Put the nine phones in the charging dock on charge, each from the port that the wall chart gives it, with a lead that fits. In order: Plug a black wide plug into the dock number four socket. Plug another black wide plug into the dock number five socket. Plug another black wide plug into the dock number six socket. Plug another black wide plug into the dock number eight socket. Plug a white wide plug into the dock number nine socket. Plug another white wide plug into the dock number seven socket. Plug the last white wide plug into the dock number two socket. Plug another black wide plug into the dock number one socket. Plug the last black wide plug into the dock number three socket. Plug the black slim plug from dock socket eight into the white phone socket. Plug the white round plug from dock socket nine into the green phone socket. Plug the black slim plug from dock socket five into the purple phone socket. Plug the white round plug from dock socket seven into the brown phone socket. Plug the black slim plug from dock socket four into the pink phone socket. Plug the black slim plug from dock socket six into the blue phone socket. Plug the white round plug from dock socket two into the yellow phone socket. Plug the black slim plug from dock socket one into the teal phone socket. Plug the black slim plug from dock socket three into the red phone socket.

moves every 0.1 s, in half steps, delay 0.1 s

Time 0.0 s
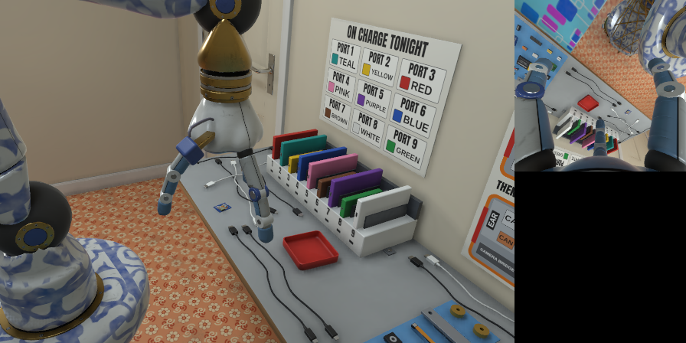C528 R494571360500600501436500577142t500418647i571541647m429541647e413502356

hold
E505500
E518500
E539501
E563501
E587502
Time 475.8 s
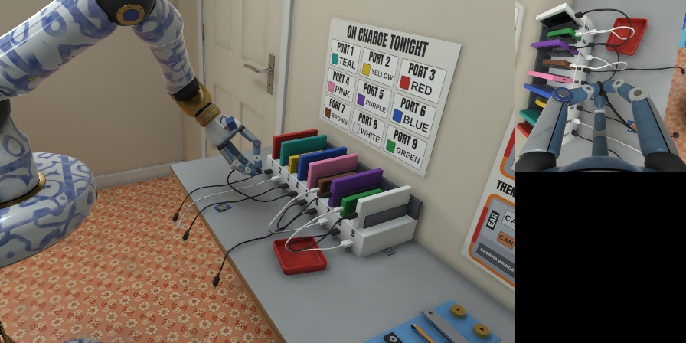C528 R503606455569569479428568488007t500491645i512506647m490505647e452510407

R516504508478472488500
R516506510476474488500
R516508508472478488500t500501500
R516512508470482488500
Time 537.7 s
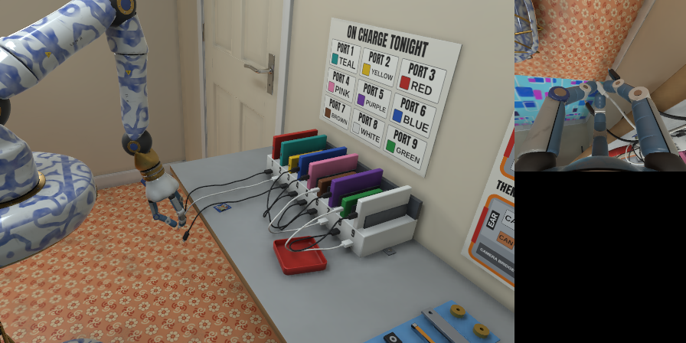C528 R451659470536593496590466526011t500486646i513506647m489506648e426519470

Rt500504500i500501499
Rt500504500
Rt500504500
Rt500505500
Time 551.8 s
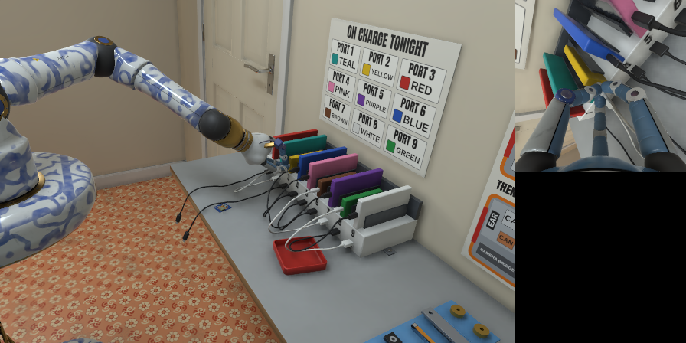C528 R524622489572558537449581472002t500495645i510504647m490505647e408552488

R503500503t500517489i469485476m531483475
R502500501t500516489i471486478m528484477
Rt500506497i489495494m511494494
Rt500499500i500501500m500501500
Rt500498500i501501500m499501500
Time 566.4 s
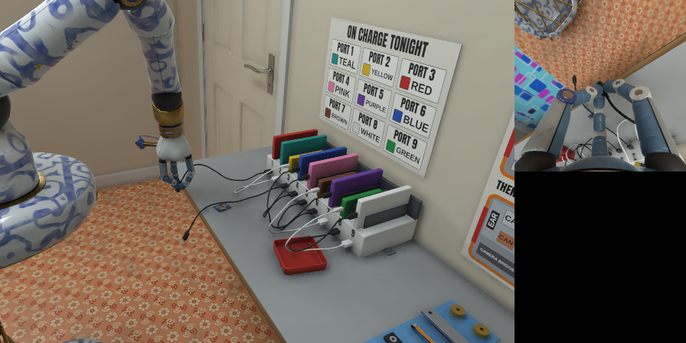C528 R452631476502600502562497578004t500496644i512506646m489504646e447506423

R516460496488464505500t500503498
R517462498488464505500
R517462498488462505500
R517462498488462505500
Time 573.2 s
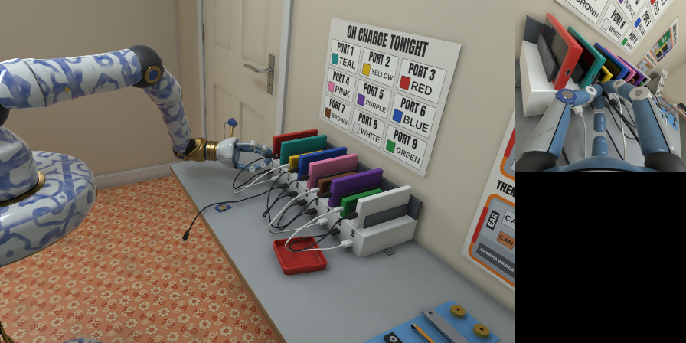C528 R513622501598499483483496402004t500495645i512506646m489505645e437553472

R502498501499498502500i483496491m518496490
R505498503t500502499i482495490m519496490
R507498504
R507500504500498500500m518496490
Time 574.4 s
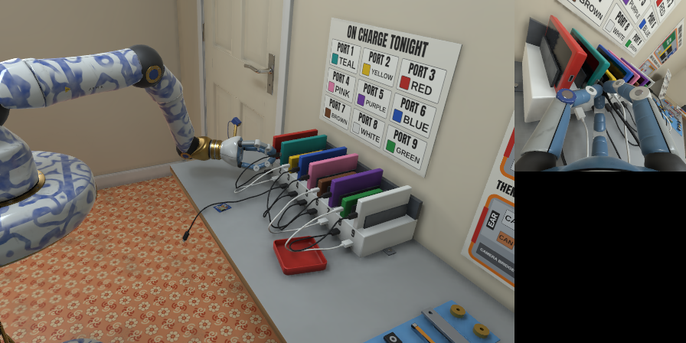C528 R516622502599500485485495401004t500496645i512506645m490504645e437553471

R502500499
R504500499
R504500501
hold
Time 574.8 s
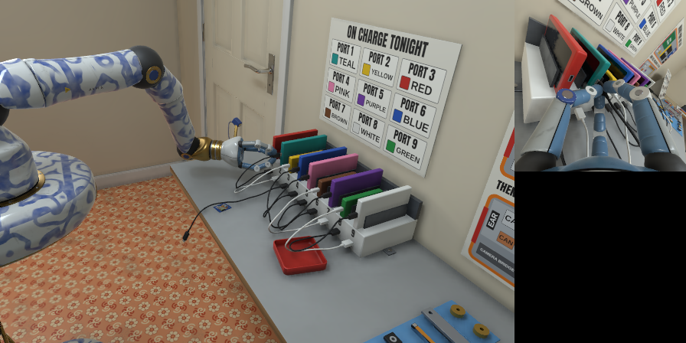C528 R517622502599500485485495401004t500496644i512506645m490504645e438553471

R503498503
Rm519497490
hold
hold
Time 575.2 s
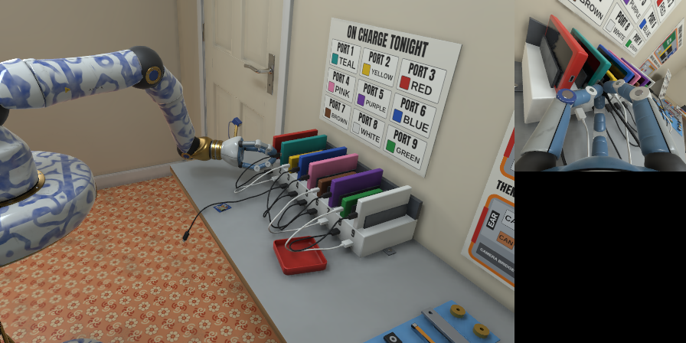C528 R517622502599500485485495401004t500496644i512507645m490505645e437553471

Rt500503498i479493487m522495486
Rt500504498i478493487m523494486
R506498502i479493488
R508498502m522495487
R510500503t500503499
R509500504
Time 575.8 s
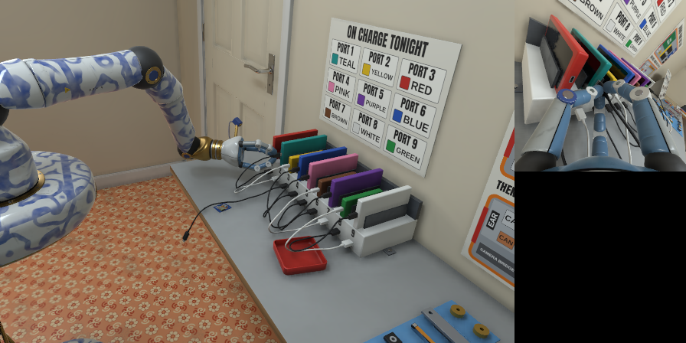C528 R517622502599501485485495401003t500497644i512507645m490505645e437553471

R511498505m523495486
R512498503
R512498503
R510498503t500502499
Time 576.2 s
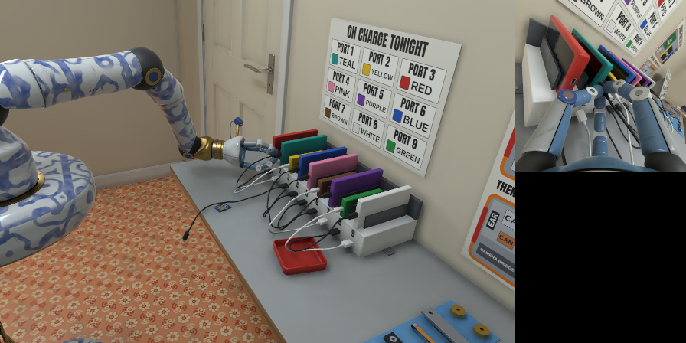C528 R518622503599500484484495401003t500497644i512507645m490505645e437554471

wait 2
R504500501t500510494i469487477m532489476
R502500499t500511493i472487480m528487479
Rt500504498i489496495m511496494
R502498501t500499500i500501500m499501500
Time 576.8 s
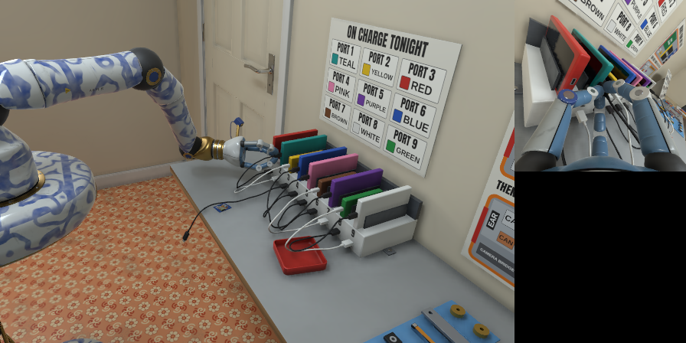C528 R518622503599500485485495401002t500498644i512506645m490504645e437554471

Rt500498500i501501500
Rt500497500i501501500m499501500
Ri501501500m499501500
Rt500498501
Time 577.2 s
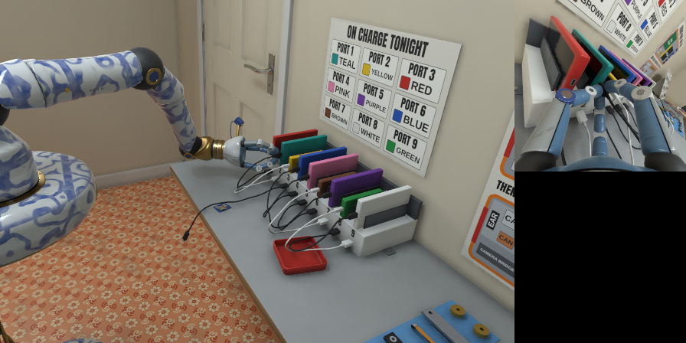C528 R518622503599500485485495401007t500495644i514508646m487506646e437554471

Rt500499500
Rt500499500
R496500501
R491500502
R484500504
R480500507t500498500i502501499m499501499
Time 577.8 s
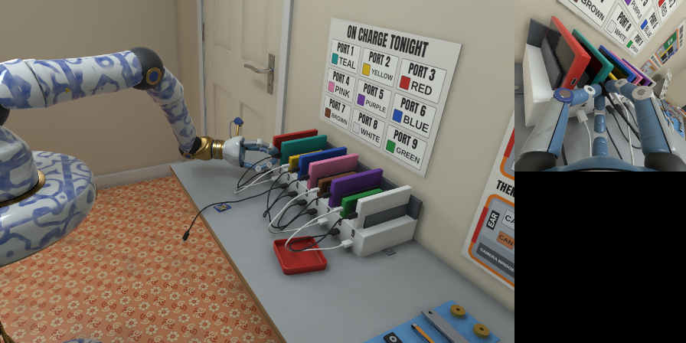C528 R517622503599500485485495401010t500494644i515509646m487507646e437554472

R475500508t500492501i503502500m499501500
R473500507t500491502i502501501m499502501
R476500506t500492502m499501501
R480500505i498499501m499501501
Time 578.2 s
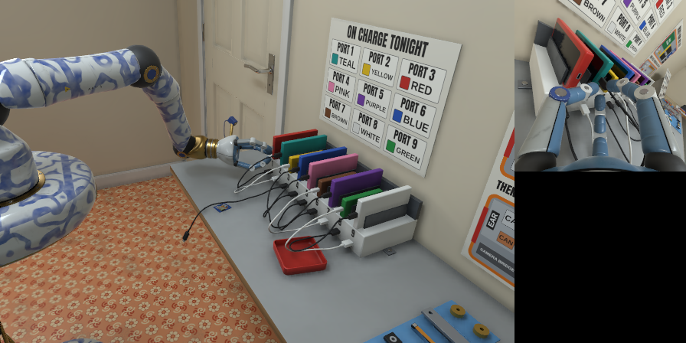C528 R512622504599501485485495401017t500487645i517510646m486508646e435553473

R489500503
hold
hold
hold
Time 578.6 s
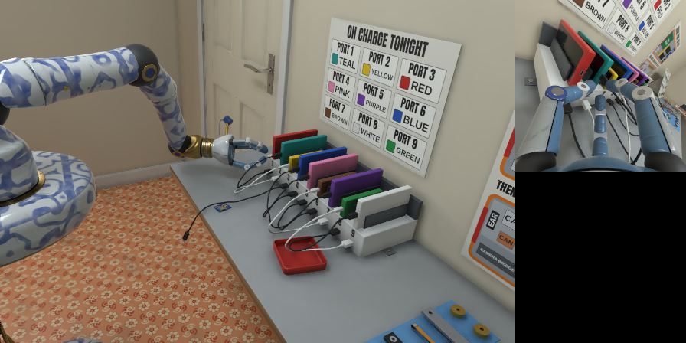C528 R510622505599500485485495401019t500483646i515509647m485508646e434553474

hold
R487492501e503492497
R475480502t500497500i502501500m497502500
R467466501t500495500i504502500m496502500
R468454502
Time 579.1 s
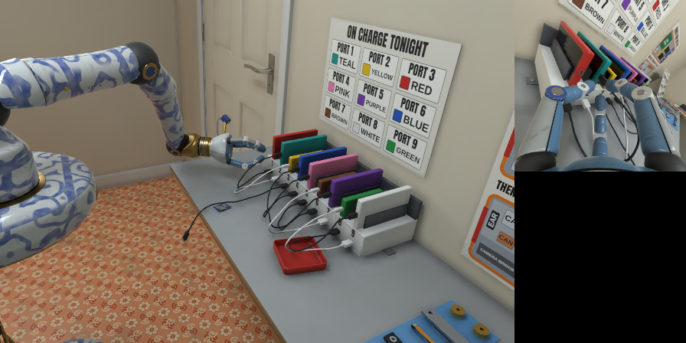C528 R507620505599501485485495401020t500482646i515509647m485509647e434551474

R479446501m498501500
R494442500
R500448500
R500458500e501468490
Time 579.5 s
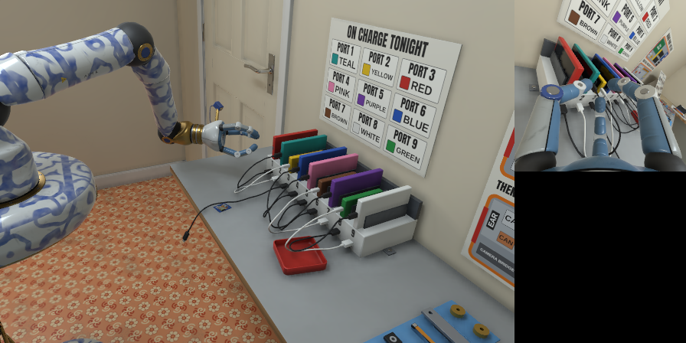C528 R502610506599501485485495401027t500478646i519511647m481511646e432540474

R500476500
hold
hold
R500500500
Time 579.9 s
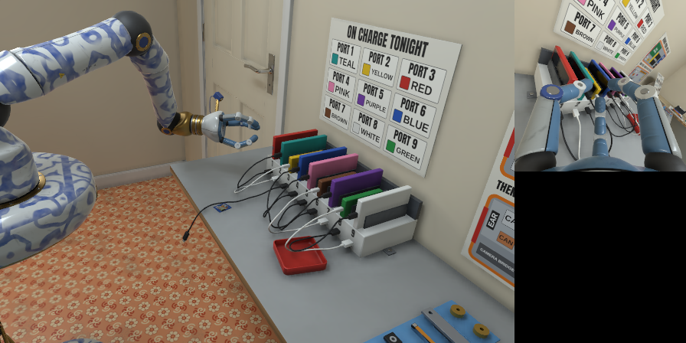C528 R503604506599500485485495401028t500478646i519511647m481511646e432535472

hold
R500498500
R501498502506498500500
R505496503513496499500
R509492504520494501500e499484496
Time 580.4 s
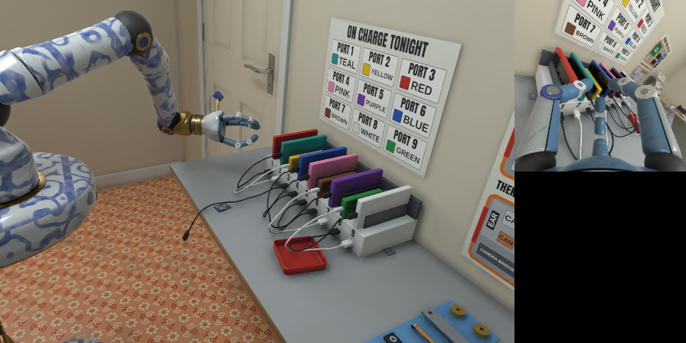C528 R503604506599501486486498401028t500478646i519511647m481511646e432535472

R511490507527492501500e495478497
R512488509532490502500e495474495
R514486508540490504500e496470491
R517484507546490506500e495466488
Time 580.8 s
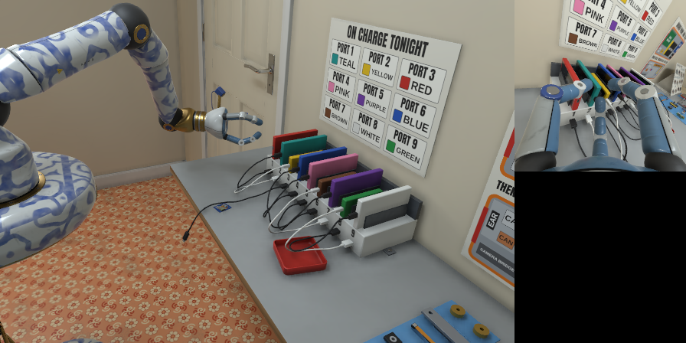C528 R505602508600504492491519402028t500478646i519511647m481511646e432531471

R516482508552488508500e493462488
R516480508558488509500e491458485
R515478504561490512500e490454483
R515480500564492517500e489452480
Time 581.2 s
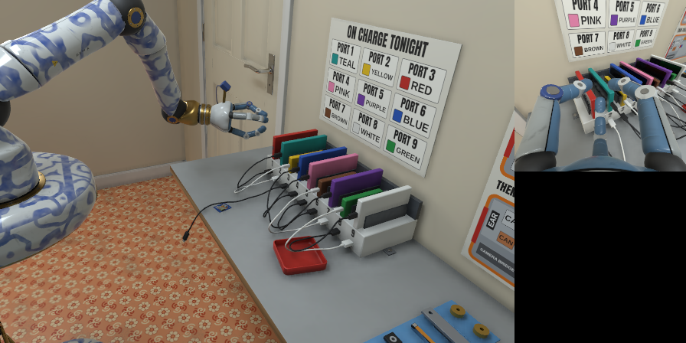C528 R509598510599511503496555417028t500478646i519511647m481511646e431524468

R513478497569494520500e487450478
R510478492572498525500e484446473
R507480487575502530500e483444471
R503480482576506533500e479444470
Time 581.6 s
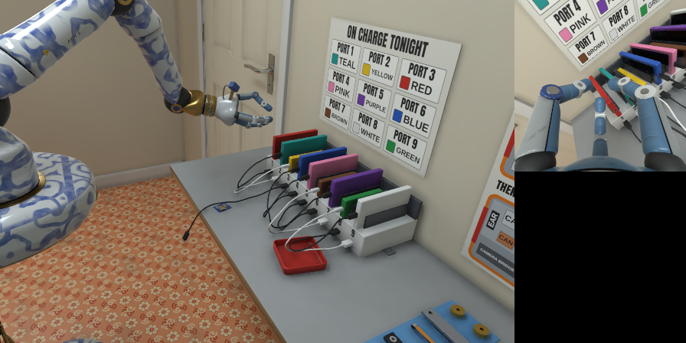C528 R511594509596523514486588454028t500478646i519511647m481511646e428513464

R498482475575510536500e478444467
R494484467576516541500e474444464
R488486460577522545500e473446462
R483488454575528547500e470448459
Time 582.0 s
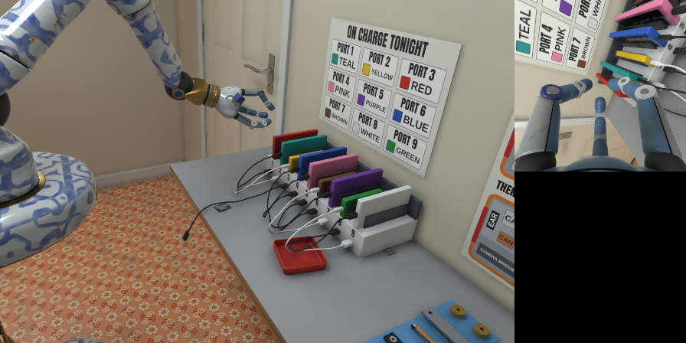C528 R510592504590539522459591508028t500478646i519511647m481511646e423502457

R477490446572534548500e468450456
R472492443571540552500e466452456
R464492439569544553500e466454456
R459494437565548552500e464456455
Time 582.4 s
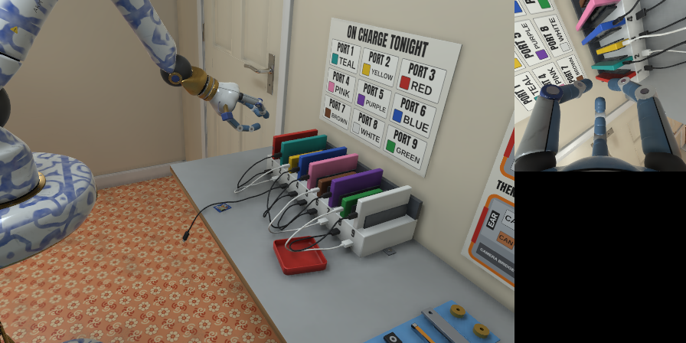C528 R504590493578556526442553562028t500478646i519511647m481511646e417491448

R455498434560554553500e464462455
R450500433557556552500e464466455
R445500434553558551500e464468455
R440500437546560552500e464472457
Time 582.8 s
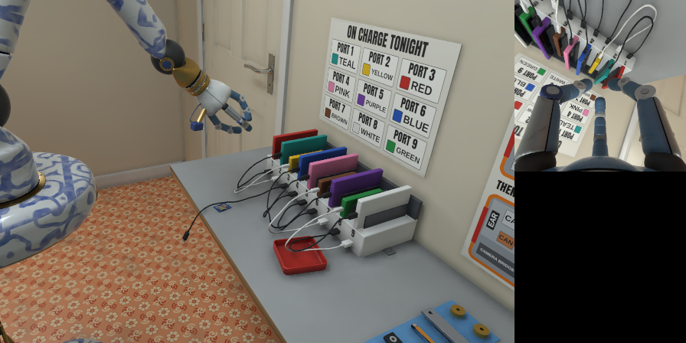C528 R493590479564572526463499593028t500478646i519511647m481511646e410483438

R439502440542560551500
R438502444539560548500e467480462
R440502447534558544500e468482465
R439504451528556543500e471486468
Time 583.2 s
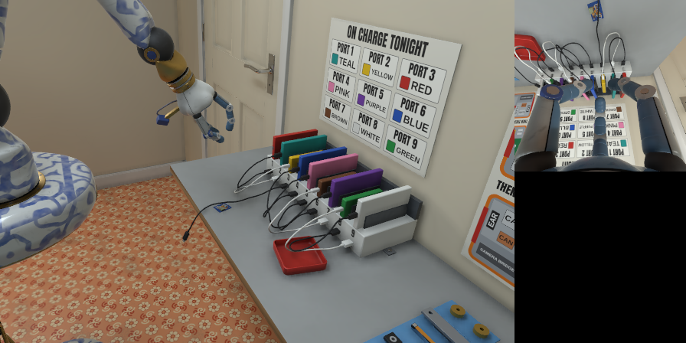C528 R480590466547585525512465593028t500478646i519511647m481511646e403477428

R441504456525552540500e475488469
R446502463519546536500e477490471
R450500468516542533500
R455500474513538528500
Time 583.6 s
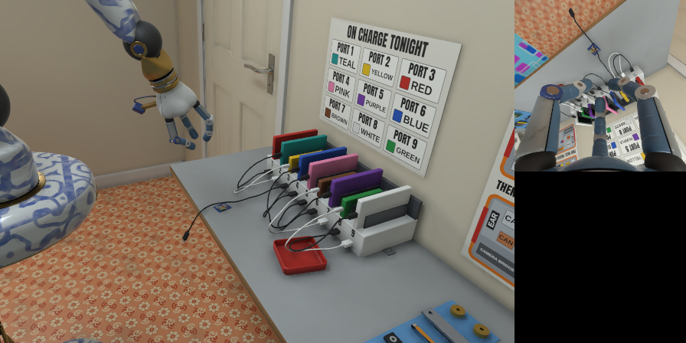C528 R467591457532591525554461574028t500478646i519511647m481511647e397474420

R462502480510532523500
R469500484508524519500
R476500488504518516500
R486500492504512509500
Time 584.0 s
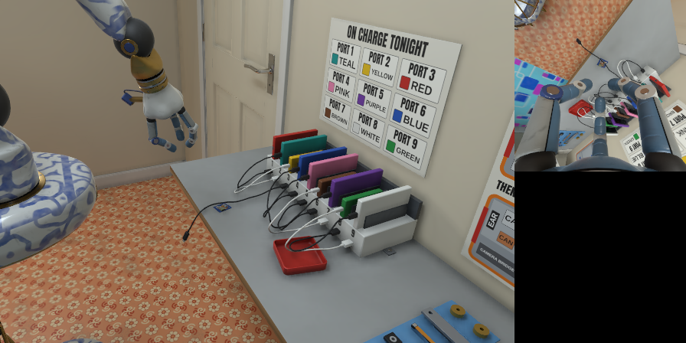C528 R458591453523594526575466557028t500478646i519511647m481511647e393473416

R493500496503506505500
hold
hold
hold
R500518500
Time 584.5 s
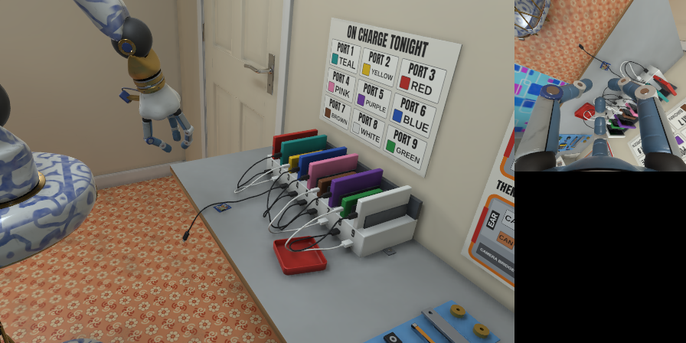C528 R457591452520594526578468554028t500478646i519511647m481511647e392473415

R500536500
R498554501499502502500
R498566499
R498576499
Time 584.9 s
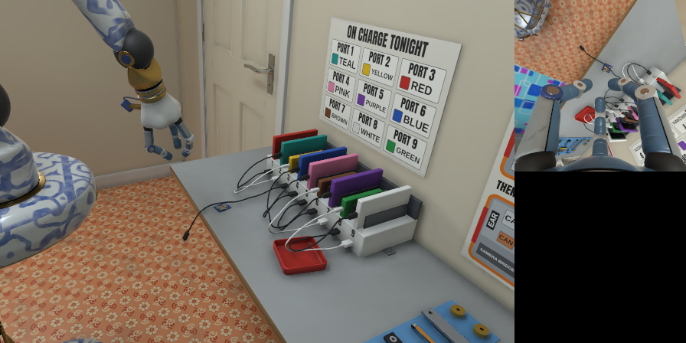C528 R457596453520594526578468554028t500478646i519511647m481511647e397474420

R499582498e589530507
R495578497499500502500e587532500
R491566496e567534522
R492562500
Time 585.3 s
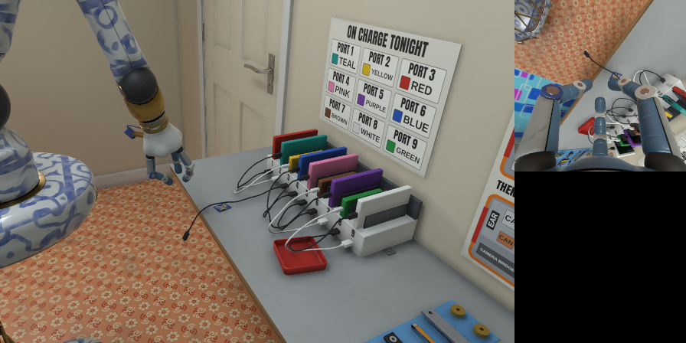C528 R456614452519595526579470553028t500478646i519511647m481511647e414480424

R496564499
R497566495
R495566495
R495562497
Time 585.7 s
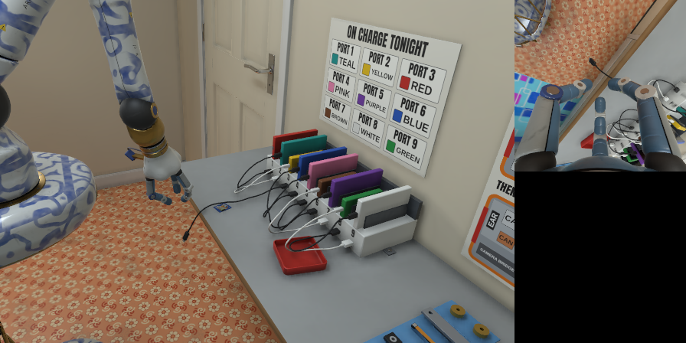C528 R455628452519595526579470553028t500478646i519511647m481511647e424490438

R495552497
R495540497
R497520497
hold
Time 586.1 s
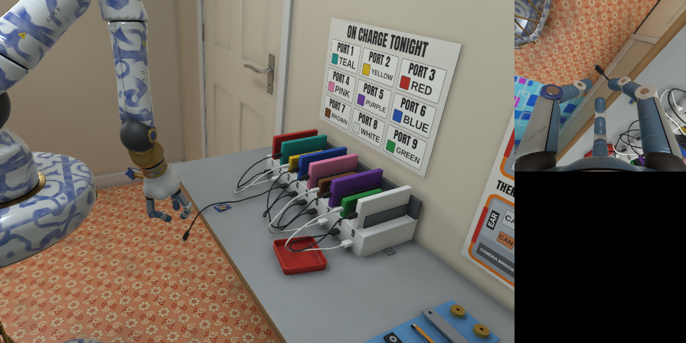C528 R454640451519595526579469553028t500478646i519511647m481511647e431501448

R500500500
hold
hold
hold
R504510501502498501500i498499499m501500500
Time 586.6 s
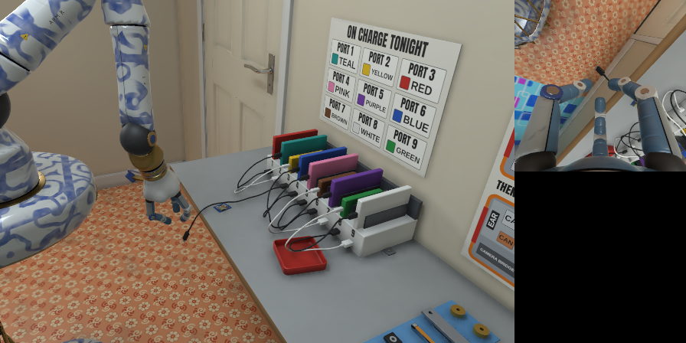C528 R454641451520595526579469553028t500478646i519511647m481511647e431502449

R507524504504496501500t500501500i499500500
R511534505505494503500
R511538505505494503500
R511536505505496503500e527540507
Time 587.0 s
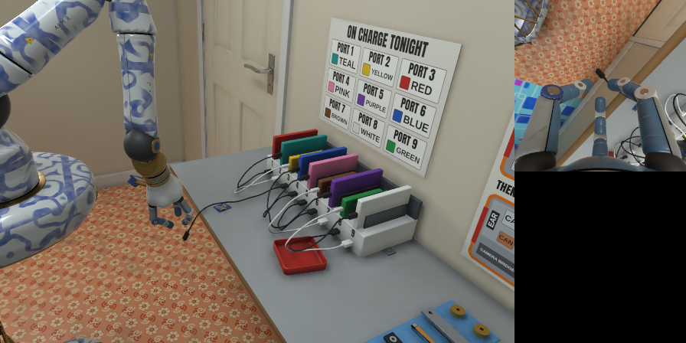C528 R455645452518594528578469554026t500479646i518511647m482511646e436506449

R509530504504496501500m499500500e521534508
R503516503e514518502
R502504501e504506501
Re500502500
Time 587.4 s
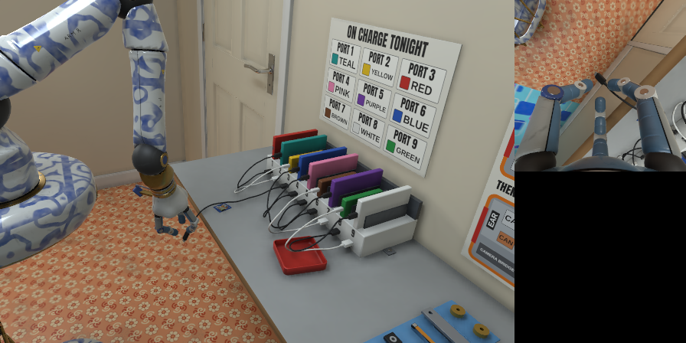C528 R457651453516594531577468555027t500479646i518511647m481511646e440513450

hold
hold
hold
R500506500501496502500
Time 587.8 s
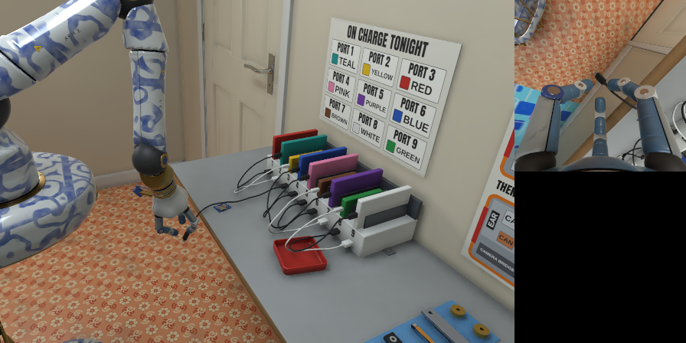C528 R457651453516594531577468555027t500479646i518511647m481511647e440513450

R501512502503494503500
R503516503506494502500
R505518505506494502500
R502520507504494501500
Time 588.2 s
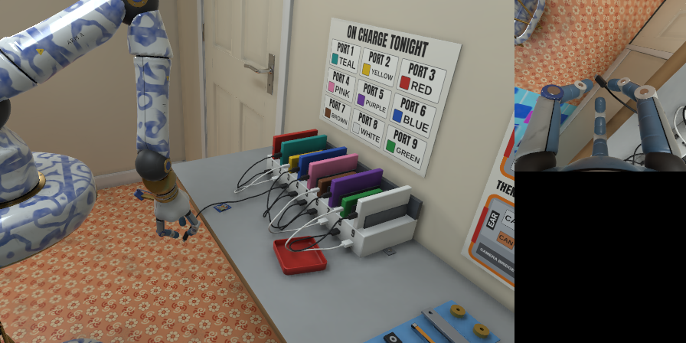C528 R457654453513593535575468557027t500479646i518511647m481511647e443515449

R504520507
R502520507
R502518507
R501510504
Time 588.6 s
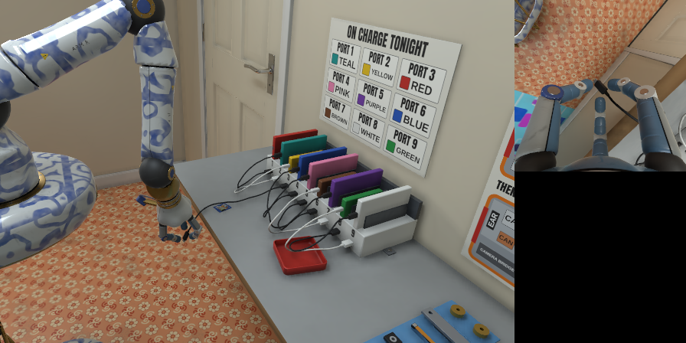C528 R458658455512593536574468559027t500479646i518511647m481511647e446520449

hold
hold
Rt500504500i495497500m504498500
R500500500
Rt500504500i495497500m504498500
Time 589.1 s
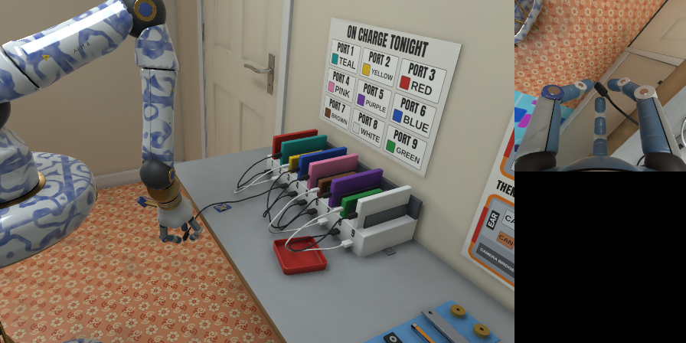C528 R458659455512593536574467559025t500480646i517510647m482510647e446521450

Rt500504500i495497499m504498500
Rt500504500i495497500m504498500
Rt500504500i495497500m505497500
Rt500504500i500500499m500500499
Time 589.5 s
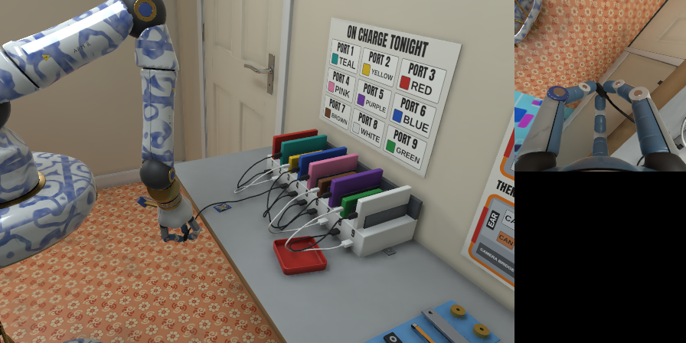C528 R458659455512593536574467559014t500485646i512507647m486508647e446521450

Rt500504500i500501499
Rt500504500m500501499
Rt500504500
Rt500505500
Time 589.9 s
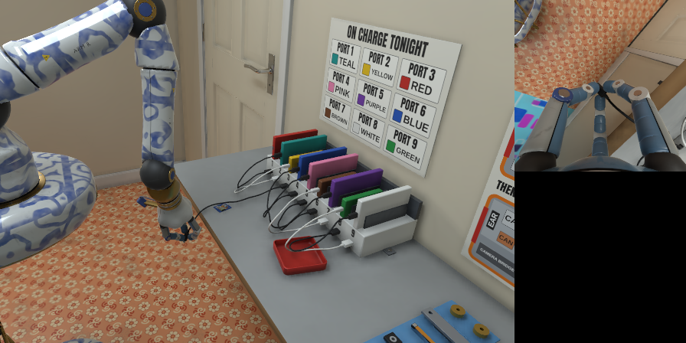C528 R458659455512593536574467559011t500490646i512507647m485508647e446521450

Rt500505500
Rt500502498i494496497m505497497
Rt500504496i490494494m510494495
Rt500506495i487493493m513493494
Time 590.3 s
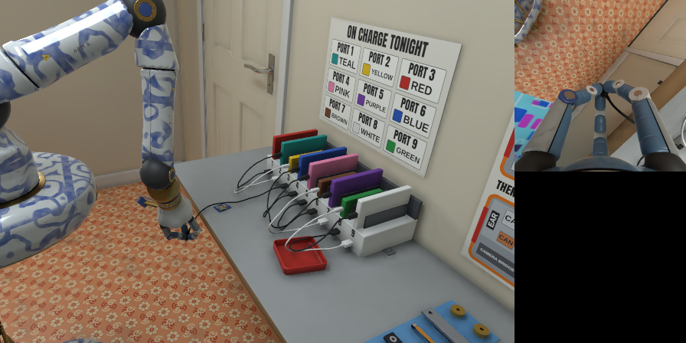C528 R458659455512593536574467559008t500495646i512507647m486508646e446521450

Rm512495494
Ri489496494
hold
hold
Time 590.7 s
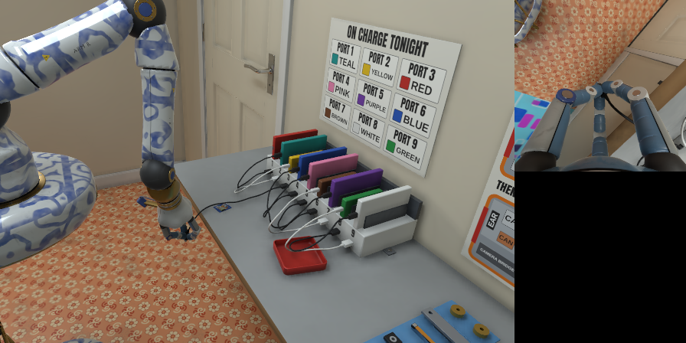C528 R458659455512593536574467559004t500496644i511505646m487506646e446521450

R500482500493500502500e485478502
R502464501486498505500e474450495
R501446502480498507500e466428481
R499438502475498510500i488496494
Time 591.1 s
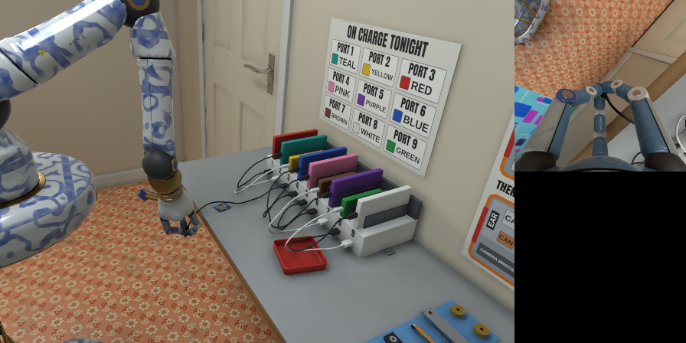C528 R458654455510595530574473561004t500496644i511505646m487506646e443517450

R500444500475496508500
R507460498481496503500t500504498e522460386
R511464499483496502500
R510458501484496504500
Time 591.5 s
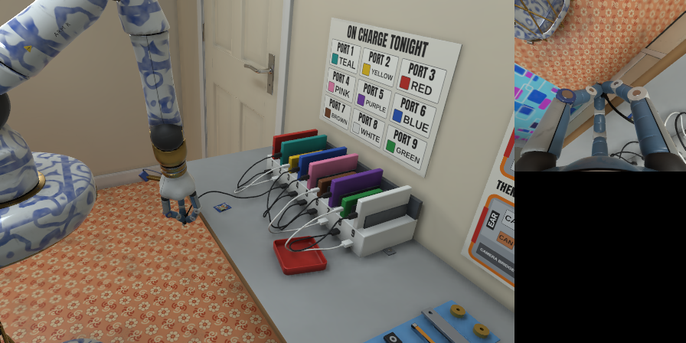C528 R458644455505599514574486566004t500496644i510504646m487506646e441503435

R508450500484490504500
R508448502484478506500e507498434
R512448501483470508500
R515454498485466509500m511495494
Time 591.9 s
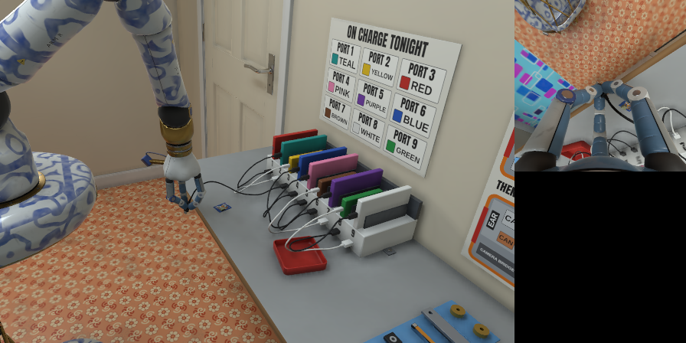C528 R461633455502600503565496575004t500496644i511504646m487506646e445502413

R517460498490464508500
R517462498490462506500i488497494
R517462498490462506500
R516462500490462506500m512496494
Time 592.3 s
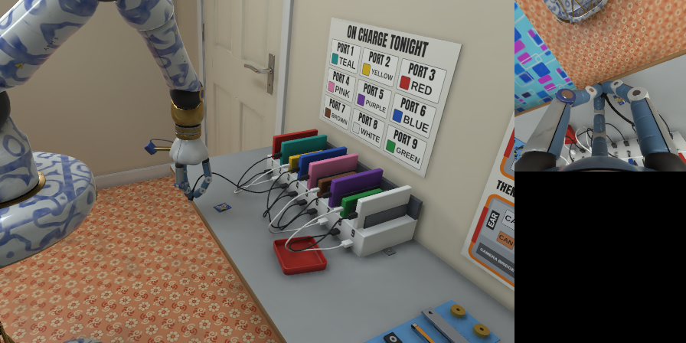C528 R464624454498600494543506590004t500496644i510505646m487506646e445501407

R516464500491464504500
R519464499491464504500i488496494
R516466502489464503500e502504499
R516470508489464501500
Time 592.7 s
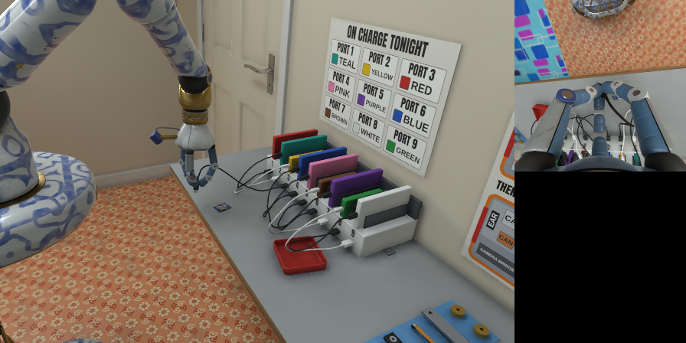C528 R468616454498599487517513598004t500496644i510505646m487506646e445501406

R515478512488464499500
R514482516488464497500
R513488522488464497500
R512490526489464495500
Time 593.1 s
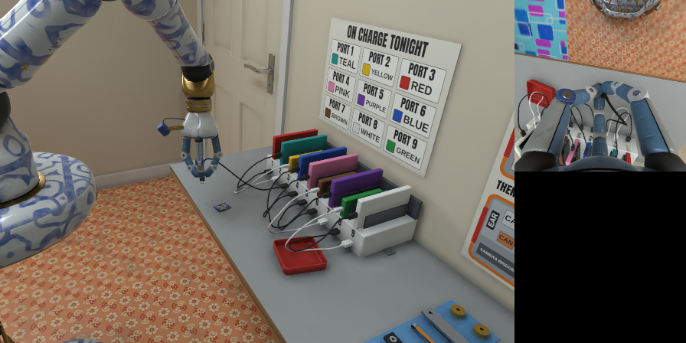C528 R471611456503598479491521597004t500496644i510505646m487506646e445501408

R511492528489464493500
R512492526489464493500
R512494526487464494500
R512494526487464493500t500503499
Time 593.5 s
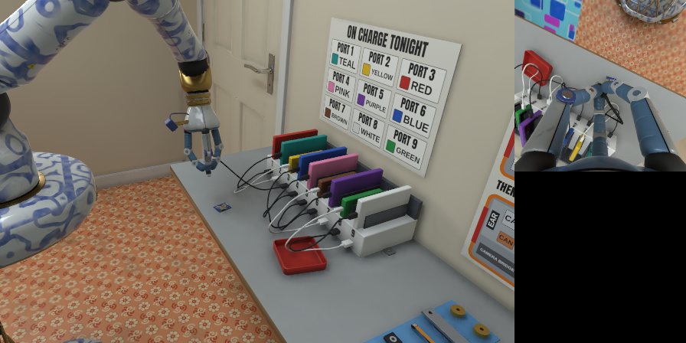C528 R474610462514596474466529589004t500496644i510505646m487506646e445502415

R512492526489464493500m513496494e502506523
R512492526489464493500
R512494526489464493500t500504498
R512494526489464493500
